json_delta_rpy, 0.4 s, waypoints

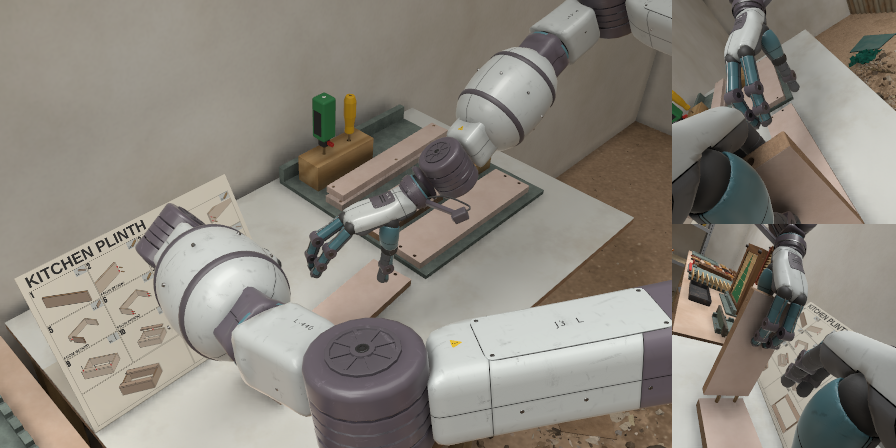R 670 67 181, 17 31 -94, 69 64 34, 112, tips 22 -8 153, 34 124 154, 9 125 155. L 743 252 192, 0 0 -100, 15 99 0, 12, tips 21 -41 153, 30 -73 154, 6 -74 154. Base. Camera 189 902 1078, 40 -66 -63, -85 -52 0

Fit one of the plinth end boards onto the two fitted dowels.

{"right": {"position": {"x": -0.3, "y": 2.3, "z": -15.7}, "rotation": {"roll": -5.5, "pitch": -3.0, "yaw": 1.9}, "index": {"index_x": 0.0, "index_y": -0.4, "index_z": 0.0}, "middle": {"middle_x": -0.1, "middle_y": 0.5, "middle_z": -0.1}}, "left": {"position": {"x": -0.1, "y": -0.2, "z": 0.9}, "grip": 0.00, "thumb": {"thumb_x": 1.9, "thumb_y": -21.1, "thumb_z": -7.1}, "index": {"index_x": -0.6, "index_y": 13.9, "index_z": -5.1}, "middle": {"middle_x": -0.1, "middle_y": 6.9, "middle_z": -2.9}}, "base": {"forward": 0.0, "left": -0.1, "turn_left": 0.0}}
